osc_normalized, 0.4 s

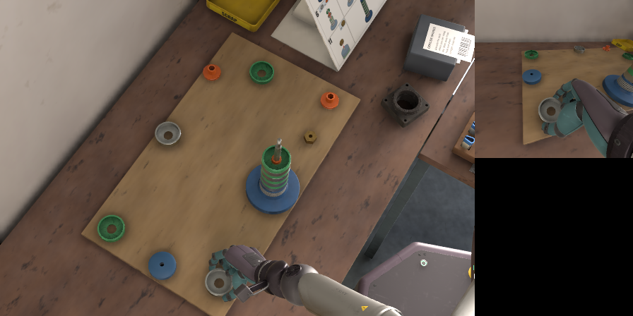R 615 133 28, 40 29 -87, 59 -81 0, 36, tips 15 10 124, 15 79 125, 7 43 70, -10 40 62, -21 40 55. Camera 515 514 1500, 7 -41 -91, -98 -20 1

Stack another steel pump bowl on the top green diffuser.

[-0.023, -0.073, 0.339, 0.000, 0.000, 0.000, 0.55, 0.000, 0.000, 0.000, 0.000, 0.000, 0.000, 0.000, 0.000, -0.020, 0.001, 0.006, -0.019, -0.003, -0.001, -0.012]
